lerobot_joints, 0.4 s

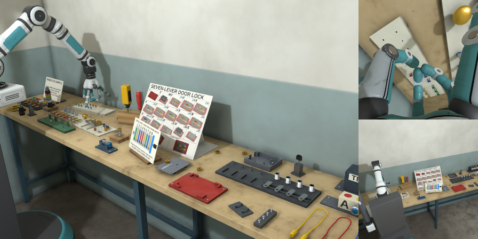R joints 8 47 94 0 39 -103, 628 -83 86, 1 -1 -100, -9 100 -1, 8, tips 0 -11 132, 112 -36 130, 7 10 133, -7 9 133, -108 -35 133. Torso joints 748. Base. Camera -876 -1740 750, 77 53 -35, 55 -83 -5
{"j1.pos": 8.3, "j2.pos": 47.0, "j3.pos": 93.9, "j4.pos": -0.4, "j5.pos": 38.5, "j6.pos": -102.9, "grip.pos": 5, "thumb_x.pos": 0.0, "thumb_y.pos": -11.5, "thumb_z.pos": 132.2, "index_x.pos": 111.7, "index_y.pos": -36.4, "index_z.pos": 130.3, "middle_x.pos": 7.4, "middle_y.pos": 10.1, "middle_z.pos": 132.8, "ring_x.pos": -7.3, "ring_y.pos": 9.4, "ring_z.pos": 132.6, "little_x.pos": -108.5, "little_y.pos": -35.5, "little_z.pos": 133.1, "t1.pos": 748.3, "forward.pos": 0.0, "left.pos": 0.0, "turn_left.pos": 0.0}

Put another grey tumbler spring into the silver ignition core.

{"j1.pos": 4.9, "j2.pos": 54.3, "j3.pos": 85.1, "j4.pos": 0.2, "j5.pos": 40.6, "j6.pos": -104.6, "grip.pos": 5, "thumb_x.pos": 0.0, "thumb_y.pos": -11.3, "thumb_z.pos": 131.8, "index_x.pos": 113.1, "index_y.pos": -36.9, "index_z.pos": 128.7, "middle_x.pos": 7.3, "middle_y.pos": 9.3, "middle_z.pos": 132.7, "ring_x.pos": -6.9, "ring_y.pos": 9.8, "ring_z.pos": 132.8, "little_x.pos": -112.3, "little_y.pos": -36.6, "little_z.pos": 129.2, "t1.pos": 748.3, "forward.pos": 0.0, "left.pos": 0.0, "turn_left.pos": 0.0}
